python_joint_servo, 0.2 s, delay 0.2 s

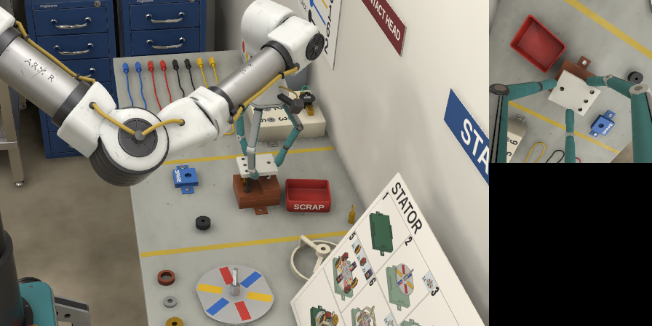R joints 47 31 -43 82 -130 102 36, 568 -165 79, 0 0 -100, -100 9 0, 57, tips 0 -32 199, 32 17 199, -32 17 199. Torso joints 448. Base. Camera 165 -1340 1018, 24 76 -60, 96 -27 4
arm.servo_j([0.821, 0.541, -0.757, 1.433, -2.264, 1.775, 0.637])
arm.gripper.move(0.057)
arm.move_thumb(0.000, -0.032, 0.199)
arm.move_index(0.032, 0.017, 0.199)
arm.move_middle(-0.032, 0.017, 0.199)
torso.move(0.448)
base.move(0.000, 0.000, 0.000)

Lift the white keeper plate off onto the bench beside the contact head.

arm.servo_j([0.909, 0.432, -0.889, 1.432, -2.233, 1.787, 0.799])
arm.gripper.move(0.042)
arm.move_thumb(0.000, -0.022, 0.197)
arm.move_index(0.015, 0.009, 0.195)
arm.move_middle(-0.014, 0.009, 0.195)
torso.move(0.447)
